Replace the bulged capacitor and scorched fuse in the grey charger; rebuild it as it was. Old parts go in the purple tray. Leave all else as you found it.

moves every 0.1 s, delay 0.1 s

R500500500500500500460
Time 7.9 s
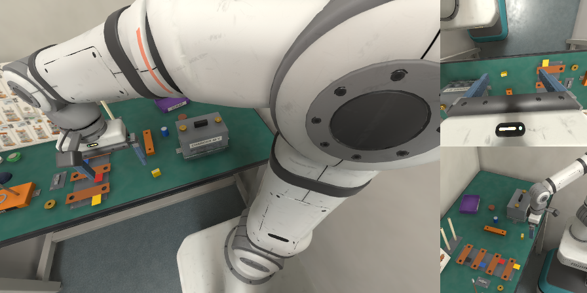C551 R440597308500600499406500466110e523517274

R503501505500508500460
R507502514500520500460
R511503523501533501460
R515504529501543501460
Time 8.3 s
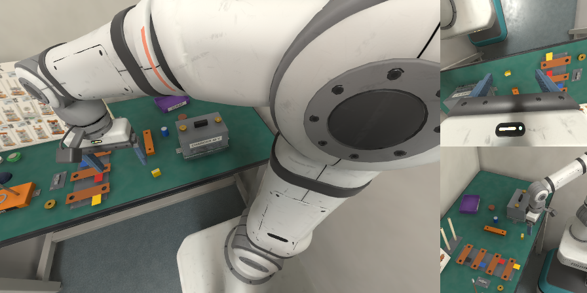C551 R442597312500600499401500486089e523517274

R517504533500548500460
R518504534500550500460
R518505534500551500468
R518505534500551500500
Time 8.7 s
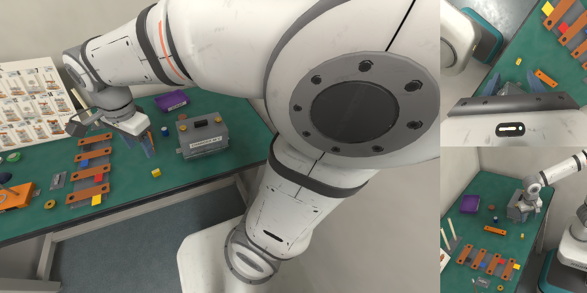C551 R449599325500600500416500554053e523517275

R517504535500550500500
R517504534501550500500
R518505534501551500500
R518505534500551500500
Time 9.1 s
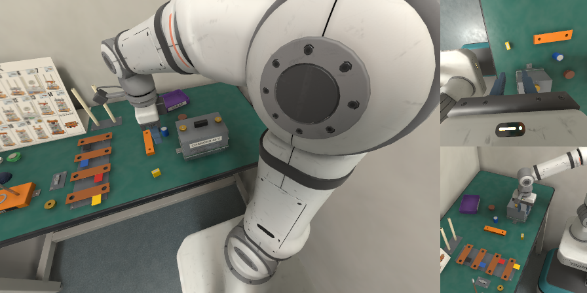C551 R456601340500600500476500597035e521517278

R518504534500550500500
R517504533501549500500
R515504529501544500500
R512504524500536500500
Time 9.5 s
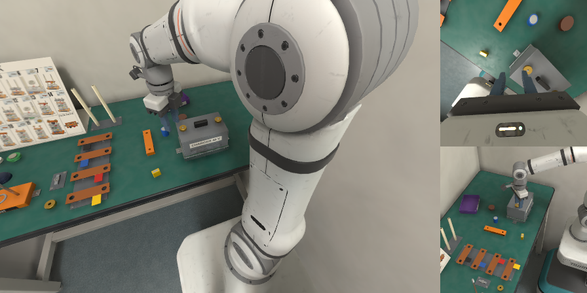C551 R464603354500600500548500588035e518518283

R508502515500523500500
hold
R501499501
hold
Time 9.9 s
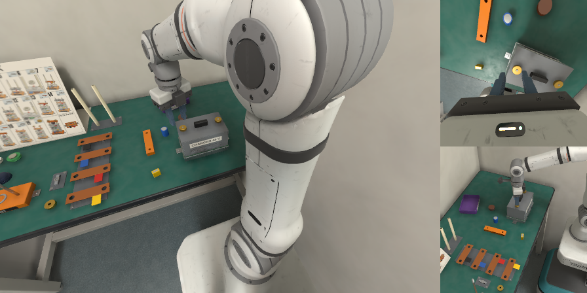C551 R467604360500600500570501571035e516518286

R500500500
R501506500
R505516502500500499500
R506524503
R504526502500500500465
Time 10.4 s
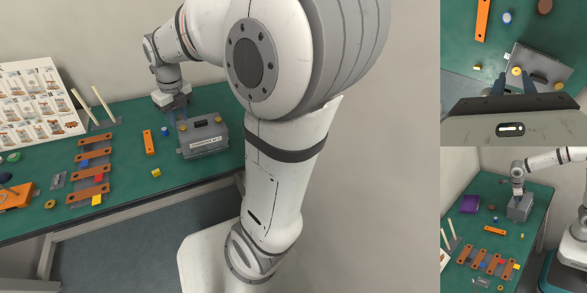C551 R467607360500600500570500572035e516518287

R502518501
R501508500
hold
hold
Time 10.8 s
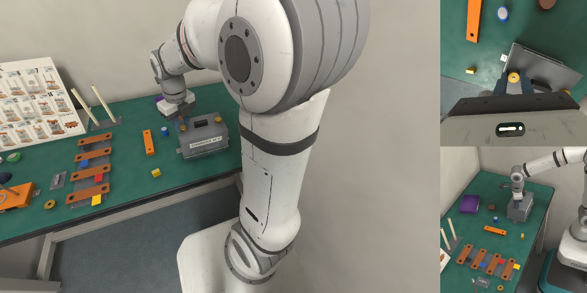C551 R469615361500600500570500572026e515519290

hold
hold
R500500500500485500500
R500500500500461500500
R500500500500444499500
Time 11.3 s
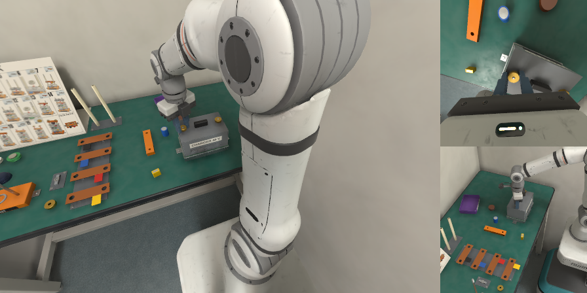C551 R469615361500600500564500577025e515519290

R500500500500439499500
R501500500500439500500
R501500500500440500500
R501500501500440500500
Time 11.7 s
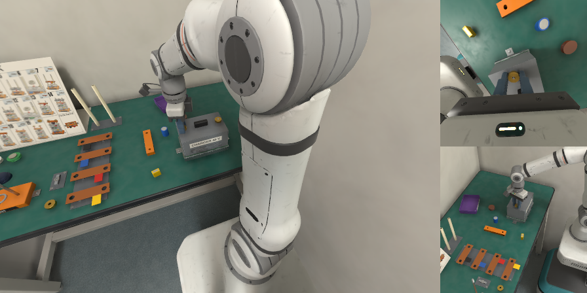C551 R469615361500600500484500599025e515519289

R500500501501439499500
R500500501501439499500
R500500501500439500500
R500500501500440500500
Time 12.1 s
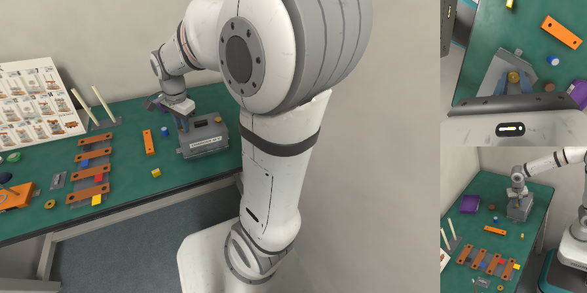C551 R469615360500600500413500549025e515519289

R500500501500440499500
R499500501500439499500
R499500501500439499500
R499500501501440500500
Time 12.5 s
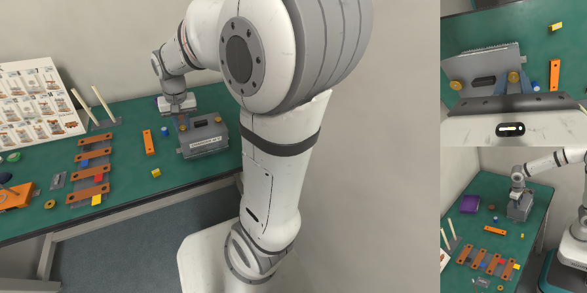C551 R469615360500600499407499463025e515519289

R499500501501440500500
R499500501501439500500
R498500501500439500500
R498500501501439499500
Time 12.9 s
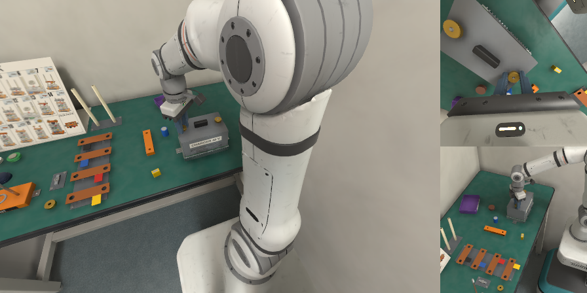C551 R469615361500600499471499404025e515519289

R498500500501439500500
R498500500500440500500
R498500500500440500500
R498500500500439500500
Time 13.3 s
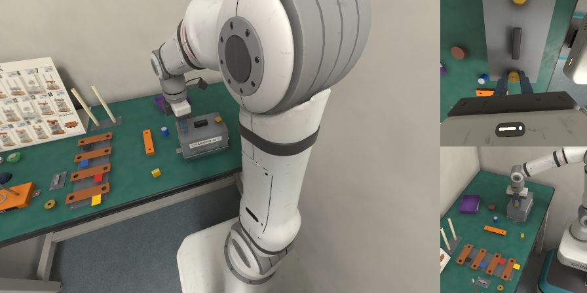C551 R469614361500600500557499418025e514519290

R499500499500439500500
R499500499500439500500
R499500499500440499510
R499500499500471499506
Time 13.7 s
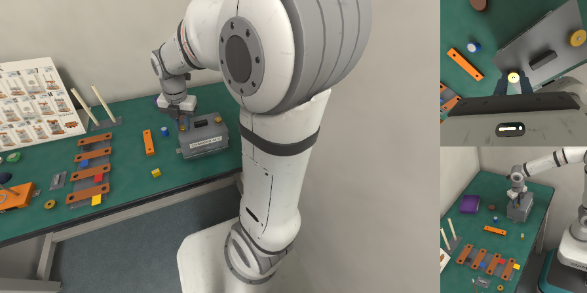C551 R469614361500600500600500493025e515519289

R500500499500519500500
R500500500500550500500
R500500500500559500500
R500500500500561500500
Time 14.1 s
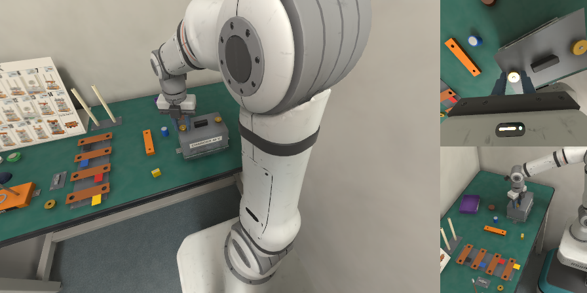C551 R469614361500600500599500485031e515519290

R500499500500561500500
R500499500500561501500
R500500500500560501500
R500500500500560500500
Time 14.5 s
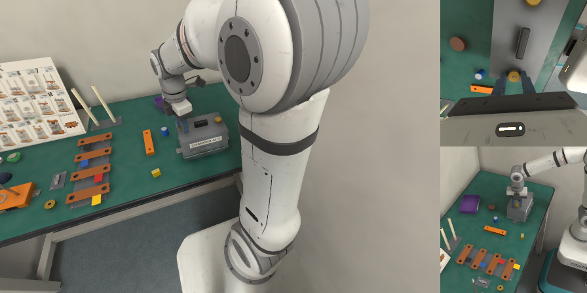C551 R469614361500600500550500413031e515519289

R500500500500561500500
R500500500500561500500
R500500499500560500500
R500500500500560501500
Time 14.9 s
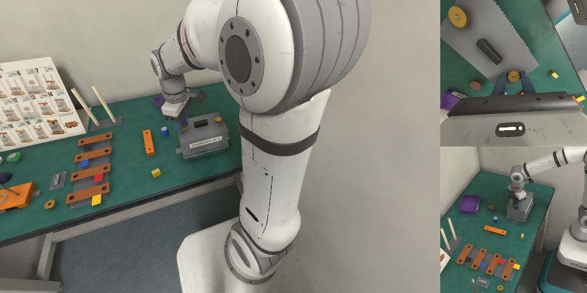C551 R469614361500600500464500407031e515519289

R500500500500561501500
R501499500500561501500
R500500500500560500500
R500500500500560500500
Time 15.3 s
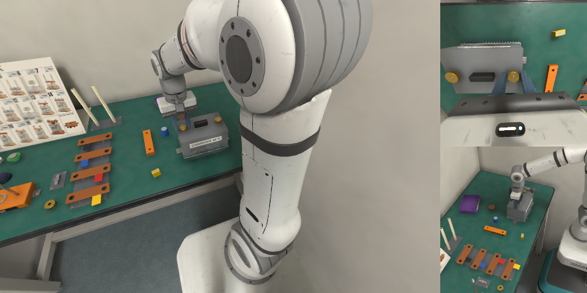C551 R469614361500600500405500470031e515519289

R500500500500561501500
R500500500500561501500
R500500500500560500500
R500500500500560500500
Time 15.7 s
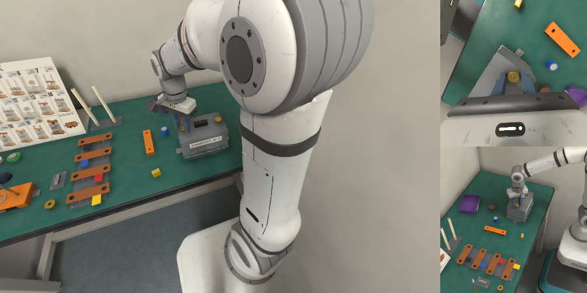C551 R469614361500600500417500556031e515519289

R500499500500561501500
R500499500500561501500
R500500500500560500500
R500500500500560500500
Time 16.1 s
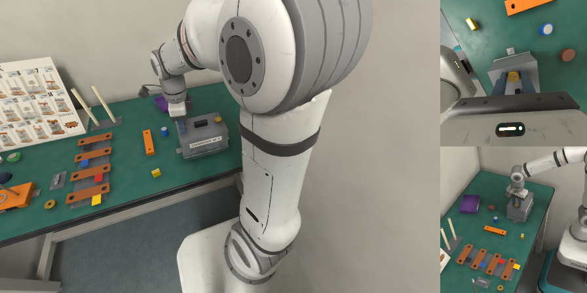C551 R469614361500600500492500600031e515519289

R500500500500560500500
R500500500500545500500
R500500500500521500500
hold
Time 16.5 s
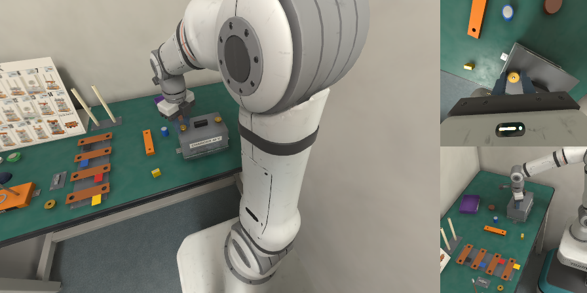C551 R469615361501600500567500575031e514519290

hold
R500500500500475500469
R500500500500450500500
R500500500500440500500
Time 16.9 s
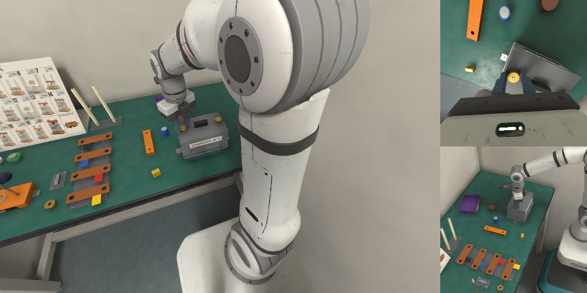C551 R469614361500600500560500580031e515519290

R500500500500440500500
R500499500500440500500
R500499500500439500500
R500499501500439500500
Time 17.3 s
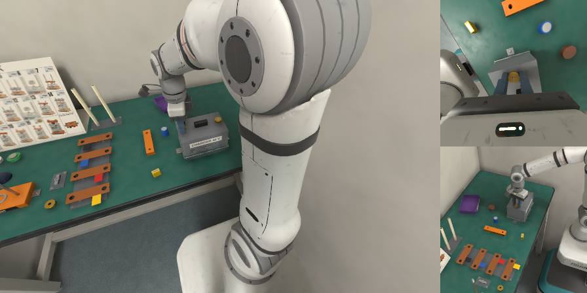C551 R469614361500600500475500597024e515519289

R500499501500440500500
R500499501501440499500
R500500501501439499500
R500500501500439500500
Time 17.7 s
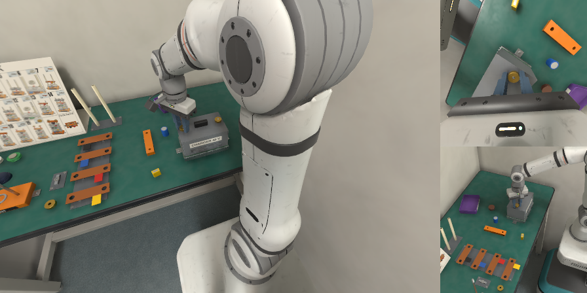C551 R469614360500600500409500541024e515519289

R500499501500439499500
R499499501500440499500
R499499501500440500500
R499499501501439500500
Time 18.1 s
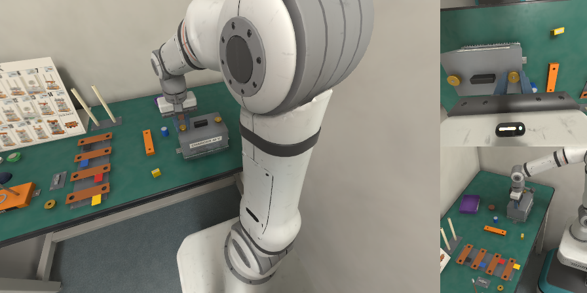C551 R469614360500600499411500455024e515519289

R499500501501439500500
R499500501500440500500
R498500501500440500500
R498500500501439500500
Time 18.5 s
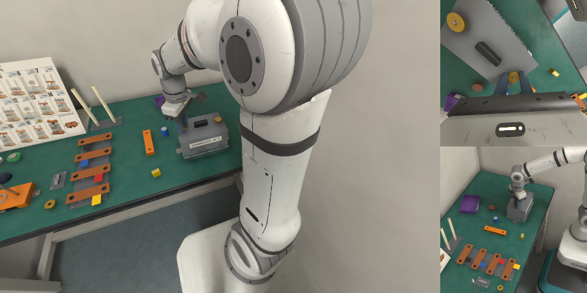C551 R469614361500600499480499402024e515519290

R498500500501439500500
R498500500500439500500
R499500500500439500500
R499500500500439500500
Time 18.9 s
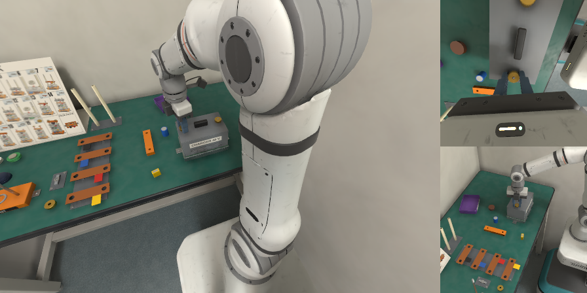C551 R469614361500600500564500423024e515519289

R499500499500440499500
R499500499500440499500
R499500499500447499510
R500500499500489500507
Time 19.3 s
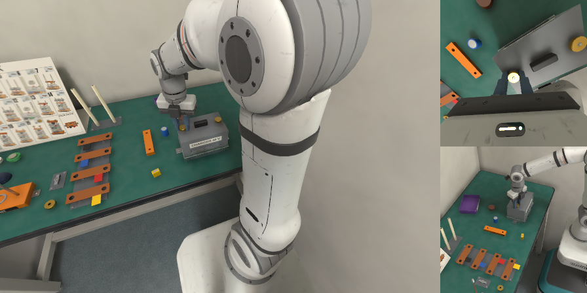C551 R469614361500600500600500502024e515519289

R500500499500534500500
R500500500500556500500
R500500500500560500500
R500500500500561500500
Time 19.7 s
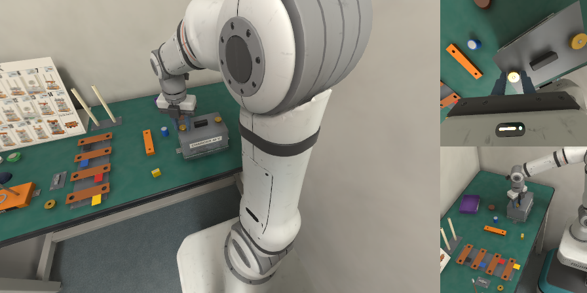C551 R469614361500600500597500477031e515519289

R500499500500561501500
R500499500500561501500
R500500500500561500500
R500500500500560500500
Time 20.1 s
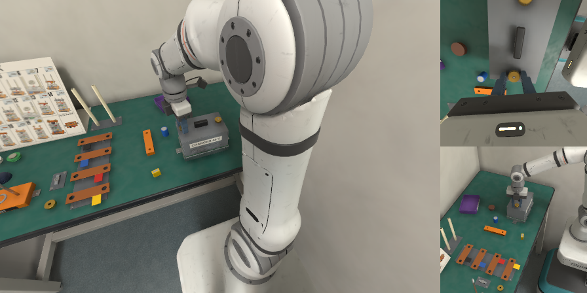C551 R469614361500600500542500409031e515519289

R500500500500560501500
R500500499500561501500
R500500500500561500500
R500500500500560500500
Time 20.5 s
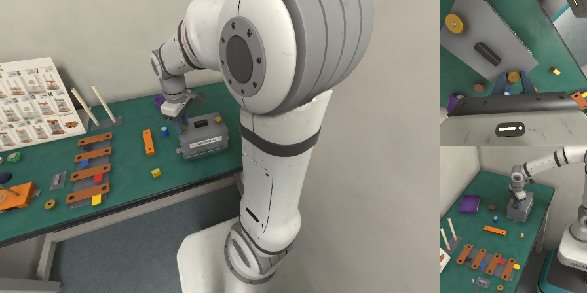C551 R469614361500600500455500410031e515519289

R500500500500560501500
R500499500500561501500
R500499500500561501500
R500500500500560501500
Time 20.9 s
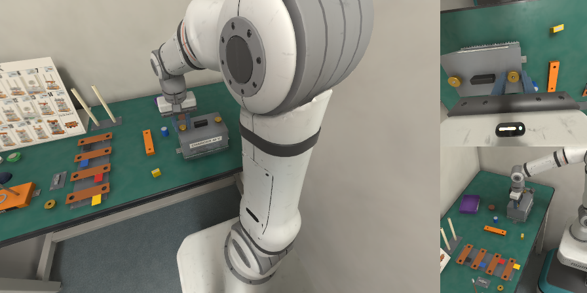C551 R469614361500600500402500479031e515519289

R500500500500560501500
R500500500500561500500
R500500500500561500500
R500500500500560501500
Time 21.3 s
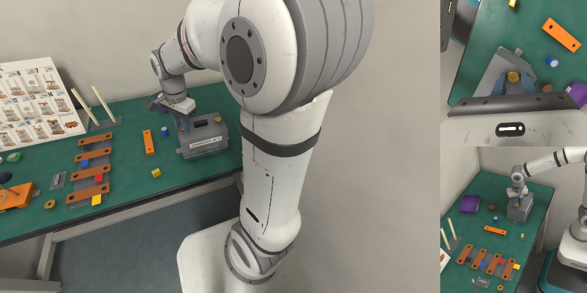C551 R469614361500600501423500563031e515519289

R500500500500560501500
R500500500500561501500
R500500500500561500500
R501499500500560500500
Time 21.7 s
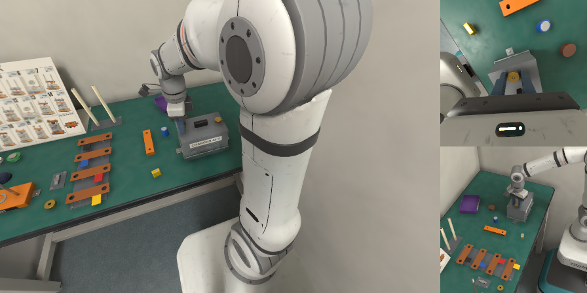C551 R469614361500600500501500600031e515519289

R500499500500556501500
R500500500500536501500
hold
R500500500500502500500
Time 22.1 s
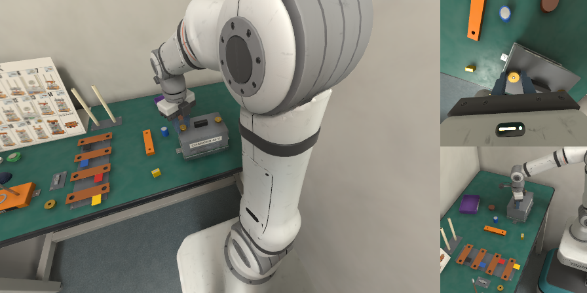C551 R469614361500600500569500573031e515519289

hold
hold
R500500500500475499469
R500500500500450499500
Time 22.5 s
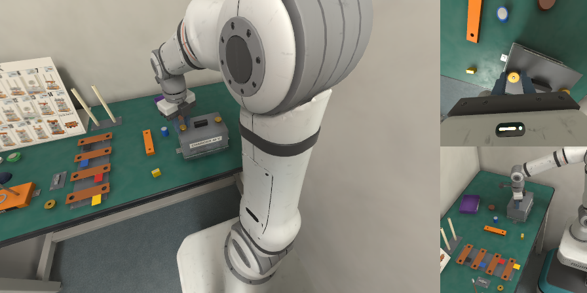C551 R469614361500600500567500574031e515519289

R500500500500440500500
R500500500500440500500
R500499500500439500500
R500499500500439499500
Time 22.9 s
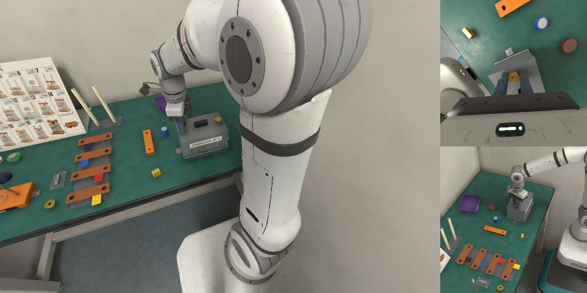C551 R469614361500600500486500599024e515519289

R500499501500440499500
R500499501500440500500
R500499501500439500500
R500499501500439500500
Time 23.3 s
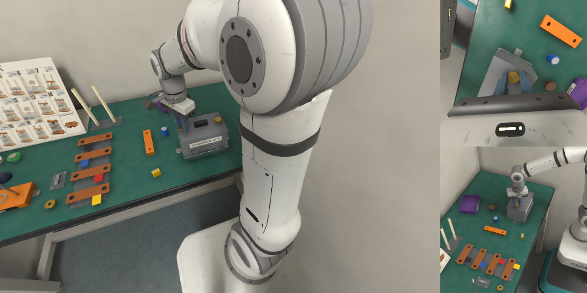C551 R469614360500600500414500551024e515519289

R500499501500439500500
R500499501501440500500
R499499501501440500500
R499499501501439499500
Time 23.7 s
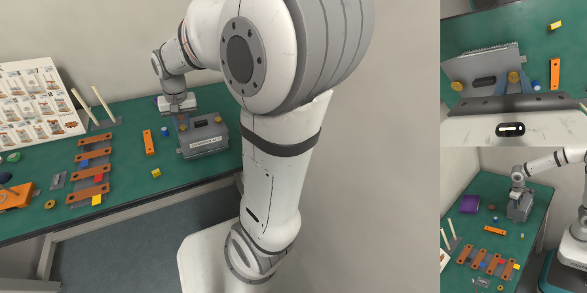C551 R469614360499600500406499465024e515519289

R499499501500439499500
R499499501500440500500
R499499501501440500500
R498499501501439500500
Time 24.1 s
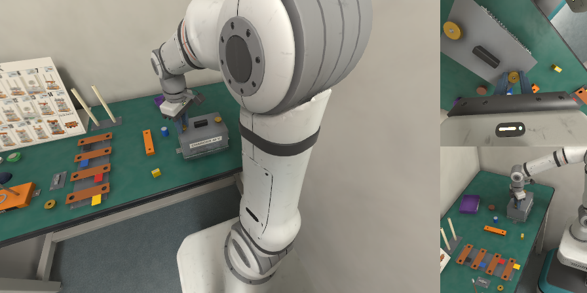C551 R469614361500600499469499405024e515519289

R498499500500439500500
R498499500500439500500
R498499500500439500500
R499499500500440500500
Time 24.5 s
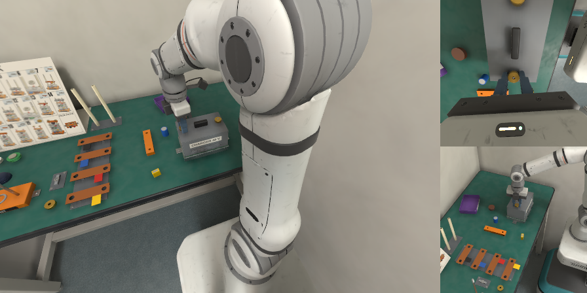C551 R469614361500600500555499417024e515519289

R499499500500440500500
R499499499500439500500
R499499499500439500500
R499499499500448499510
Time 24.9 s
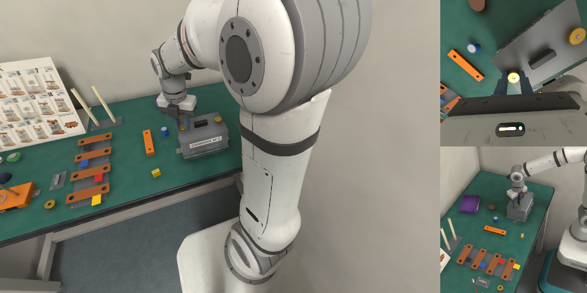C551 R469614361500600500600500491024e515519289

R500499499500489500507
R500500499500534500500
R500500499500556500500
R500500500500560500500
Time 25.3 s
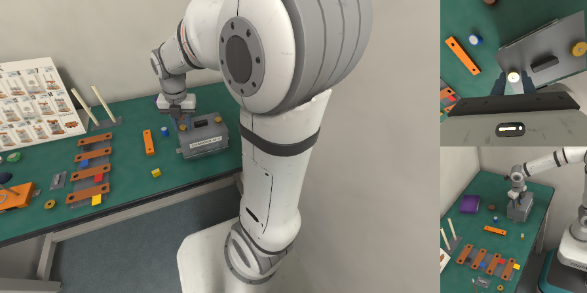C551 R469614361500600500599500488031e515519289

R500500500500561500500
R500499500500561500500
R500500500500561500500
R500500500500561501500
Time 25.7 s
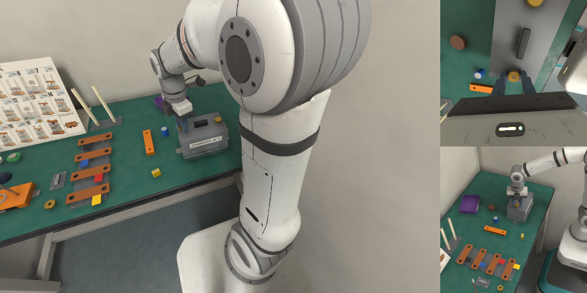C551 R469614361500600500552499415031e515519289

R500500500500561501500
R500499500500560500500
R500500500500560500500
R500500500500560500500
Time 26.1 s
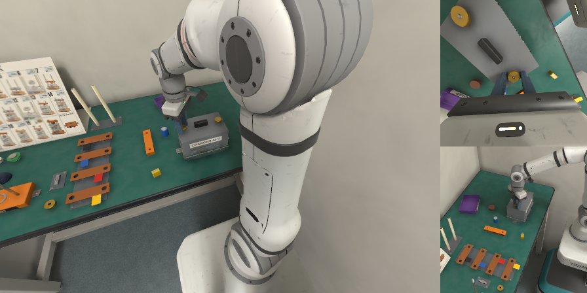C551 R469614361500600500466500406031e515519289

R500500500500561501500
R500500500500561501500
R500500500500560500500
R500499500500560500500
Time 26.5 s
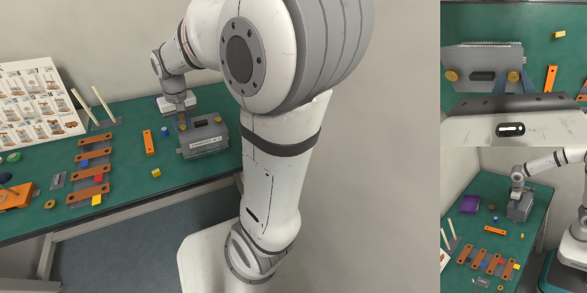C551 R469614361500600500405500468031e515519289

R500500500500561501500
R500500500500561501500
R500500500500560500500
R500500500500560500500
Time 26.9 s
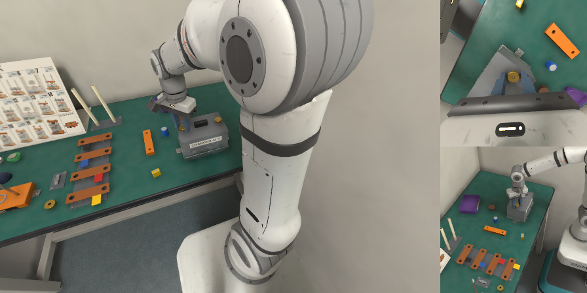C551 R469614361500600500416500554031e515519289

R500499500500561501500
R500499500500561501500
R500500500500560500500
R500500500500560500500
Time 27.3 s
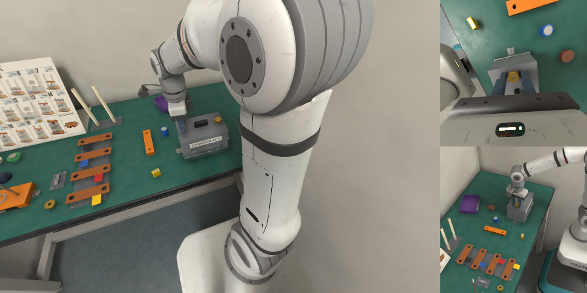C551 R469614361500600500490500599031e515519289

R500500500500561501500
R500500500500557501500
R500500500500536500500
hold
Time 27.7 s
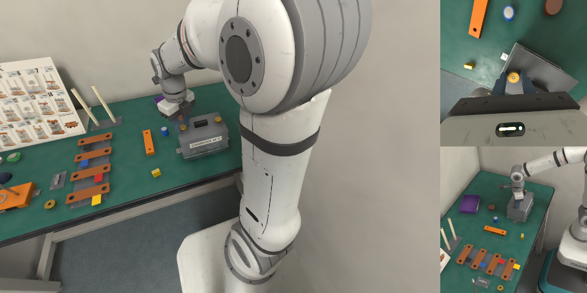C551 R469614361500600500567500574031e515519289

hold
hold
R500500500500475500469
R500500499500450500500
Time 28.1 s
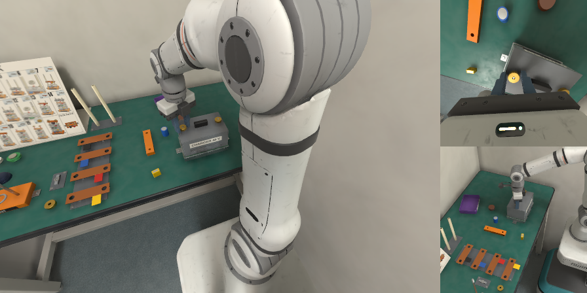C551 R469614361500600500567500574031e515519289

R501499499500440500500
R500499500500440500500
R500499500500440499500
R500499500501439499500
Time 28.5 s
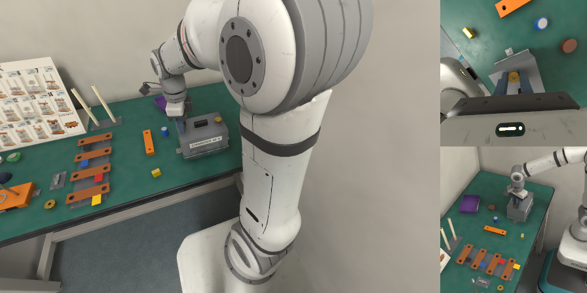C551 R469614361500600500486500599024e515519289

R500499501500439500500
R500499501500439500500
R500499501500440500500
R500499501500440500500
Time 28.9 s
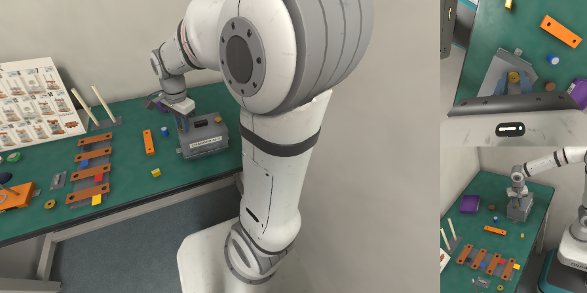C551 R469614360500600500414500551024e515519289

R500499501501439500500
R500499501501439500500
R499499501501440499500
R499499501500440499500
